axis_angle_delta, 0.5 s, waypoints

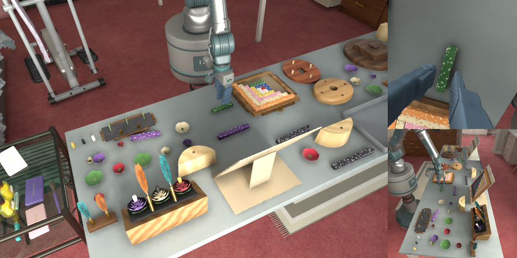R 504 -66 58, 1 0 -100, -98 -18 -1, 27. Base. Camera 1384 -395 860, -67 15 -73, 27 96 -5

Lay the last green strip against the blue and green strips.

position: 0.1 0.1 -4.0; rotation: -0.09 0.21 0.97 0.5
base: 0.0 0.0 0.0
